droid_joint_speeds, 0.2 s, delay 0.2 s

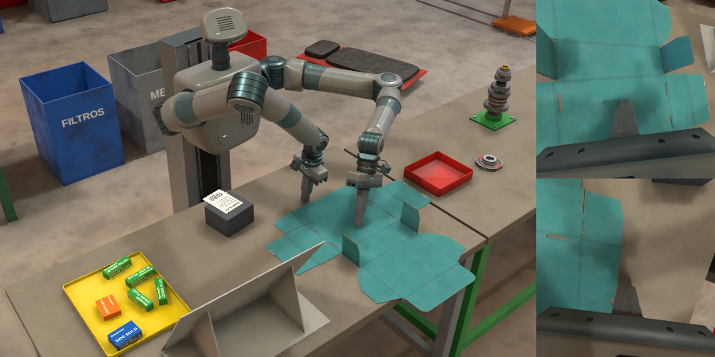R joints 124 3 -133 113 -53 44 -5, 453 10 15, -14 2 -99, -98 13 14, 0. L joints 90 32 -95 100 85 -58 64, 664 36 17, 21 -40 -89, -12 -92 38, 0. Torso joints 572. Base. Camera 1545 -1245 1266, -58 57 -57, 71 71 -1

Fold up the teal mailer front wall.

[-0.11, 0.06, 0.07, -0.06, -0.12, 0.11, 0.05, 1.00, 0.00, 0.00, 0.00, 0.00, 0.00, 0.00, 0.00, 1.00, -0.001, 0.000, 0.000, 0.00]
